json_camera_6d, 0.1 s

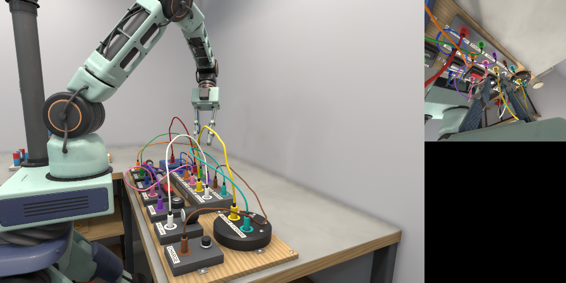R -29 -9 831, -6 93 -37, 99 0 -15, 27. Base. Camera 309, 1 -99 -17
{"arm": {"position": [-0.029, -0.009, 0.831], "rotation": [0.138, 0.369, 0.919, 0.989, 0.001, -0.149], "gripper": 0.027}, "base": [0.000, 0.000, 0.000]}

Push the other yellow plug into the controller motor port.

{"arm": {"position": [-0.028, -0.016, 0.832], "rotation": [0.138, 0.350, 0.926, 0.989, 0.004, -0.149], "gripper": 0.027}, "base": [0.000, 0.000, 0.000]}
